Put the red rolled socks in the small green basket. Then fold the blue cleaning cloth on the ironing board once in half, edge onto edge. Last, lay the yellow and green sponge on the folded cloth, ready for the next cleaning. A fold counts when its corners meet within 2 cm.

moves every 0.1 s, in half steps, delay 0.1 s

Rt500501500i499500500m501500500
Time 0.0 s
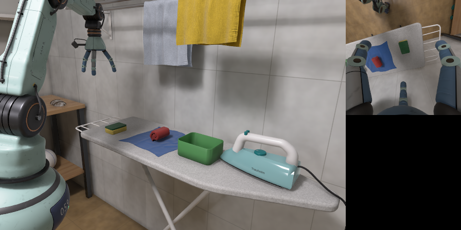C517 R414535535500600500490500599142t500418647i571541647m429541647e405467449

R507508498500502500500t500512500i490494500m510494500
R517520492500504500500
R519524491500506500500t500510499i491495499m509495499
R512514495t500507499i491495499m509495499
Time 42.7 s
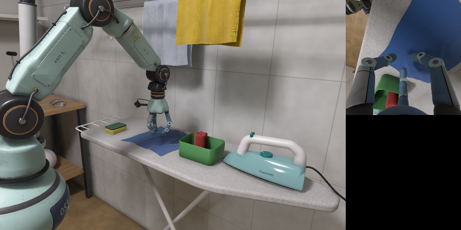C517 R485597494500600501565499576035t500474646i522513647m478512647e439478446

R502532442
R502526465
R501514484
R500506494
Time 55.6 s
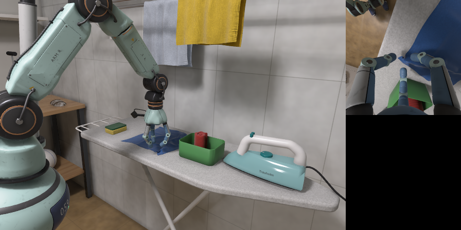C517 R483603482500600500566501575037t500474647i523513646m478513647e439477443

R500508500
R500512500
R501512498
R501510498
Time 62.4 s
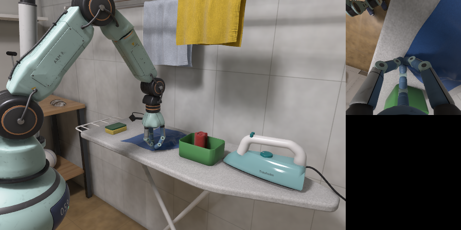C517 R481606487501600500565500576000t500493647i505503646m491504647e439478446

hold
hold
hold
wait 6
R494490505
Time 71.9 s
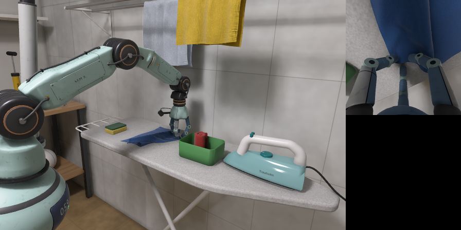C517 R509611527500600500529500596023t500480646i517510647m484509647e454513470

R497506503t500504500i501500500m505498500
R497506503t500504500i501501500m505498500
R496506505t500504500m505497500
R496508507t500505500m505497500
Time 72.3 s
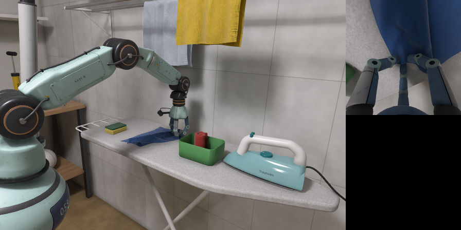C517 R508611528500600500529500596016t500484646i517510646m489506647e454513470

R496508507500498500500t500505500m505497500
R496506505t500499500m505497500
R496506505t500498500m505497500
R496508507m505497499
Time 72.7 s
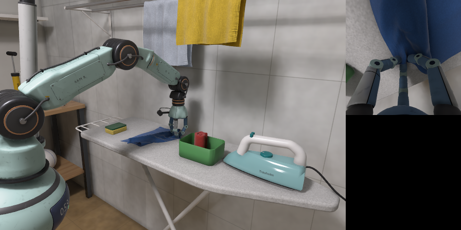C517 R508611528500600499528500596010t500486646i517510646m495503647e453514471

R494508505m505498499
R495506503t500506498i494496498m507497496
Rt500516492i481489489m518490485
Rt500525485i471483478m528484472
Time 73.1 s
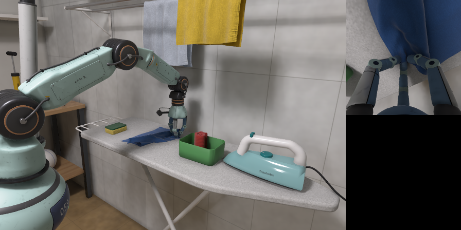C517 R507612529500600499528501596003t500487645i513507645m499501645e453514471

R499506502t500526483i471483476m529482470
Rt500525484
Ri472485478
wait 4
R497490503
R496474507
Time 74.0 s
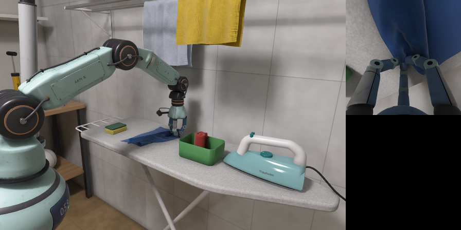C517 R507611529500600499528501596001t500489645i511506644m500501644e453513471

R495464509
R494464507
R496478505
hold
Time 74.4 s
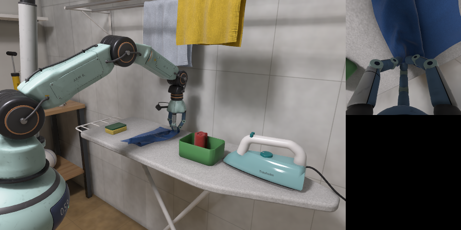C517 R506604531500600500528500596001t500489645i511506644m500501644e452511471

R500500500
hold
R500498500
R498490506
R495478511500498500500
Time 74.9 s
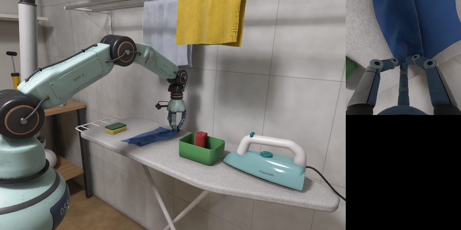C517 R506604531500600500528500596001t500489645i511506644m500501644e451510471

R488466519500486500500
R480464532500472500500
R472478546501458498500
R465502556500448500500
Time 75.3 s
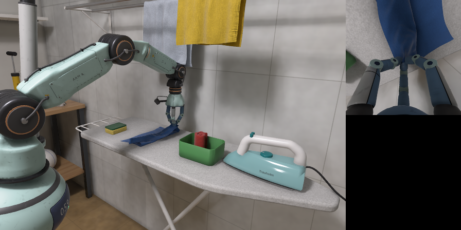C517 R503597537500600500514500599001t500489645i511506644m500501644e448510474

R470530552500444500500
R478548539502448501500
R483546530502462501500
R484536527502476501500i473485479
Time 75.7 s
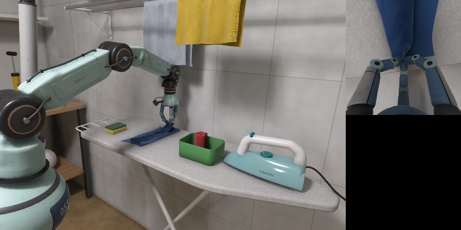C517 R497604547500600500474500597000t500489645i511506643m500501644e447519480

R485524523
R489514517501498498500
R495506511
R497502503500500500500
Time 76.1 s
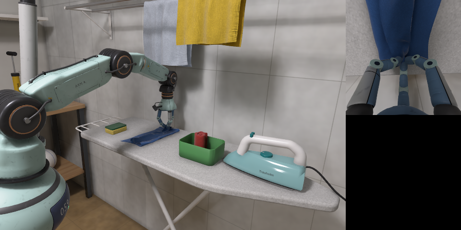C517 R494608552501600501467500595000t500489645i511506643m500501644e446523483

R500500500
hold
hold
hold
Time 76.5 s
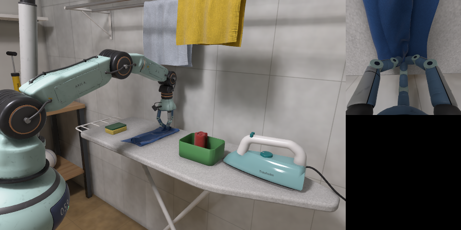C517 R494609552501600500467500595000t500489645i511506643m500501644e446523483

hold
hold
hold
hold
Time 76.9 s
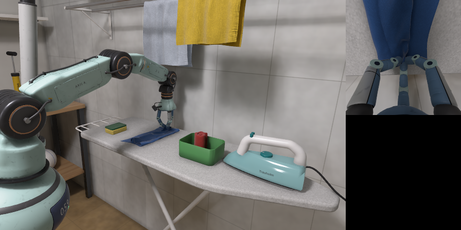C517 R494609552501600500467500595000t500489645i511506643m500501644e446523483

hold
hold
Rt500524484m528483471
Rt500517489i479489486m520488481
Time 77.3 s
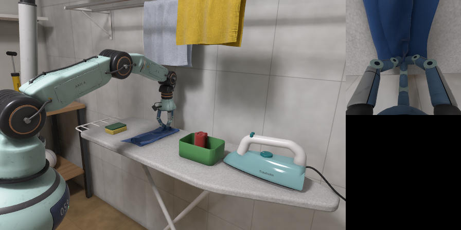C517 R494609552501600500467500595000t500489645i511506643m500501644e446523483

Rt500502497i494497497m500499495
Rt500490501i507504502m483509501
Rt500488502i509506503m479511502
Rt500488503i511506504m479512504
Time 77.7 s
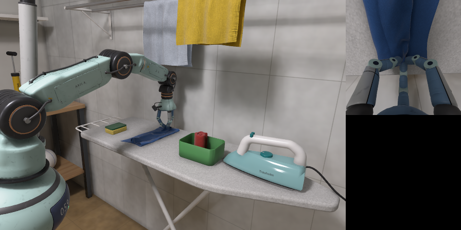C517 R494609552501600500467500595010t500484645i513507644m493504644e446523483

Rt500495501i506503502m490506502
Ri502501501m498501501
Rt500501500
hold
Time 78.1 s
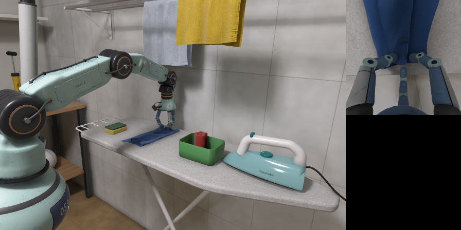C517 R494609552501600500467500595031t500476647i521512647m479512647e446523483

Ri499500500
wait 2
R500484500t500490500i509505500m491505500
R499464498t500478500i520511500m481511500
R493444488503504503500t500468500i528516500m472516500
R483436472507512510500t500464500i533519500m467519500
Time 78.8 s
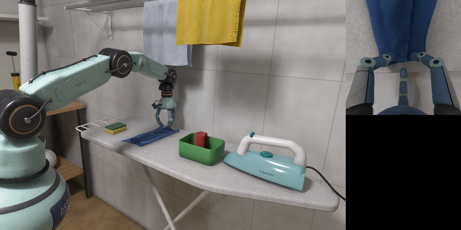C517 R494603551501600501468499595058t500462647i532518647m469518647e445518481

R468460445515524521500t500462499i534520499m466520499
R456494422518536530500t500476500m476514499
R454510416518540537500i513508498m487508498
R455514418517540541500t500494499
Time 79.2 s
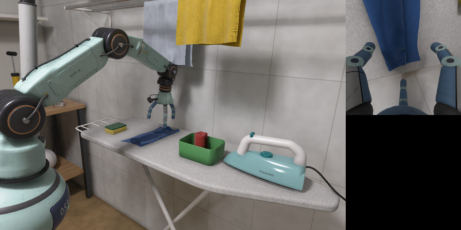C517 R486597539486598514489484598142t500421647i568540647m431540647e446498467

R456514422515538540500
R459512427512532537500t500498499m499500500
R467510442507522527500t500501500
R478508462503512518500
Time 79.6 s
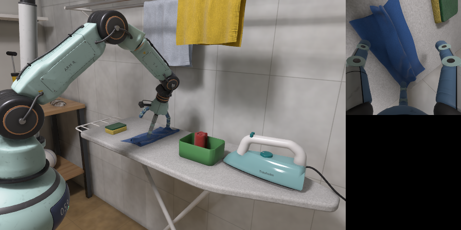C517 R475600523466589531520475595142t500417646i570541646m429541646e448490455

R489506482502506509500
hold
hold
hold
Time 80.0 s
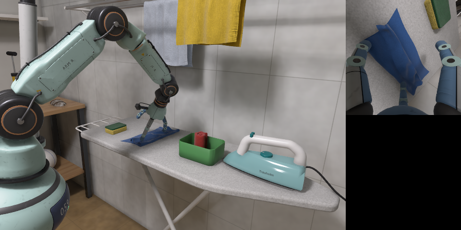C517 R473600520463587534525475593142t500418647i570541646m429541646e448490454

hold
R500500500
hold
hold
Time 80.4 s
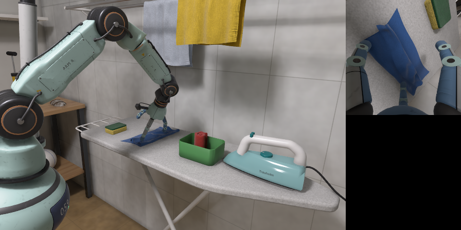C517 R473600520463587533525475593142t500418647i570541646m429541646e448490454

hold
hold
hold
hold
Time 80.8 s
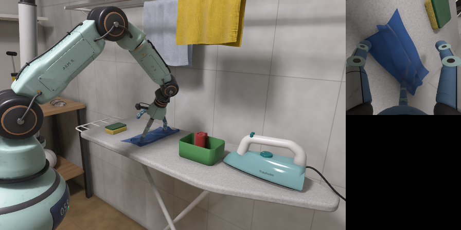C517 R473600520463587533525475593142t500418647i570541646m429541646e448490454

R500502500
R500508500
R501512498
R501512498
R500510500
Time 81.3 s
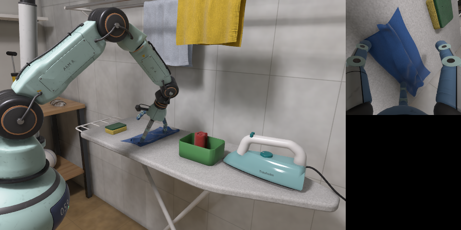C517 R473603520463587533525475593142t500418647i570541646m429541646e449491454

R500510500
R500512500
R500512500
R500512500
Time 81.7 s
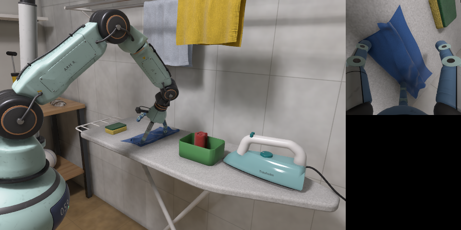C517 R473605520463587533525475593142t500418647i570541646m429541646e450492455

R500510500
R500510500
R500512500
R500500500
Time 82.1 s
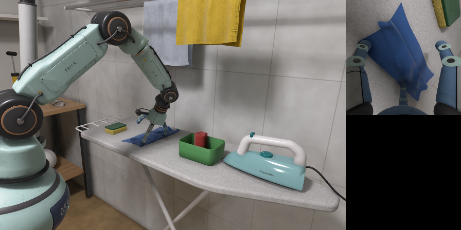C517 R473607520463587533525475593142t500418647i570541646m429541646e450493456

hold
hold
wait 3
R498500501
R494498505502500501500
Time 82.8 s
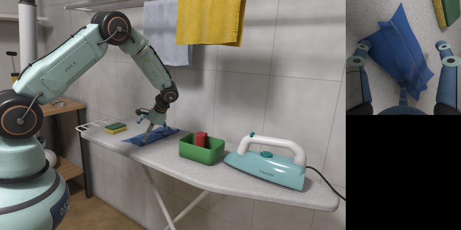C517 R473607520463587533525475593142t500418647i570541646m429541646e450493456

R488498511
R481500515
R475500520
R475498522
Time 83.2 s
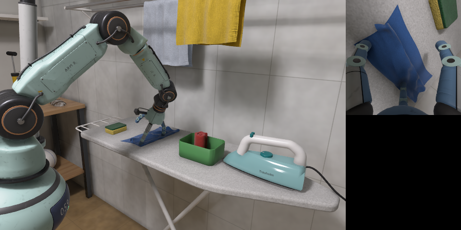C517 R470606522463586534525474593142t500418647i570541646m429541646e448492457

R475500522
R473500521
R472500523
R475500522
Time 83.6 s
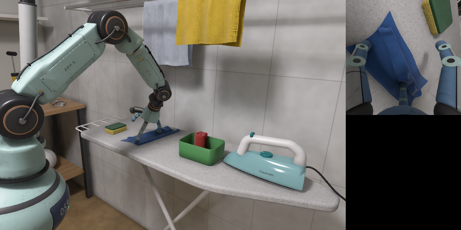C517 R464606527463586534525474593142t500418647i570541646m429541646e446492460

R475500522
R475500522
R473500521
R473498521
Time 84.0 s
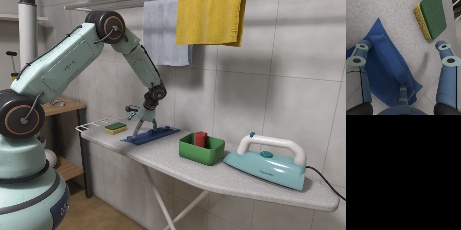C517 R459606533463586534525474593142t500418647i570541646m429541646e443492462

R473498521
R475500522
R475500522
R473500521
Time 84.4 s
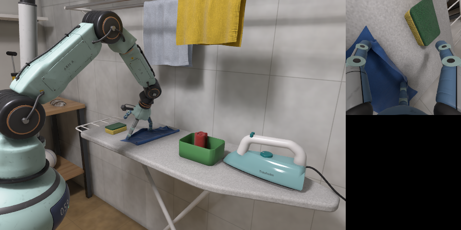C517 R453606537463586534525474593142t500418647i570541646m429541646e441492465

R473500521
R475500522
R486500513
hold
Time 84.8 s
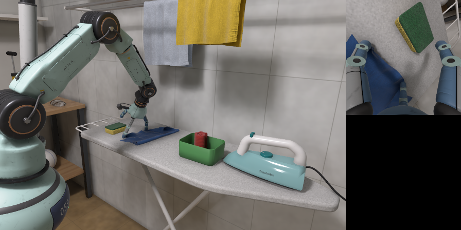C517 R448606542463586534525474593142t500418647i570541646m429541646e438492467

hold
hold
hold
hold
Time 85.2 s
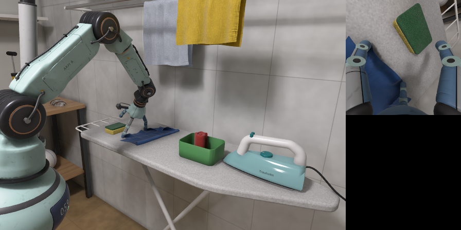C517 R448606542463586534525474593142t500418647i570541646m429541646e438492467

R499482502495500496500t500506500i495497500m506497500
R499464502490500491500t500512500i489494500m511494500
R499452504481500478500t500512500i490494500m510494500
R498446506470502468500t500509500i491494500m510494500
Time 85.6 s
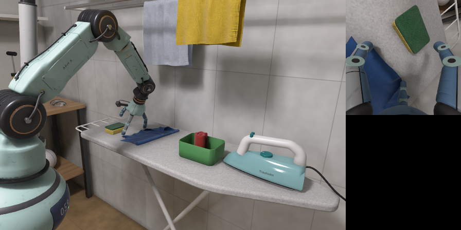C517 R448601542467590529524478594129t500427647i563537647m437536647e434488466

R500442508463504462500t500506500i490494500m510494500
R503446509466504461500t500505500i491495500m509495500
R505454510474502467500t500505500i496498500m504498500
R504464507481502478500t500507500i497498500m503499500
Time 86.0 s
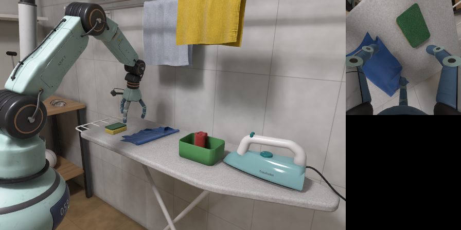C517 R449589543493600506523495597107t500436647i552530647m448530647e425485469

R503482503491502489500t500502500i491495500m509495500
Rt500515500i475485497m525485497
R500500500498500499500t500501500i499500500m501499500
Rt500500499i508505500m492504500
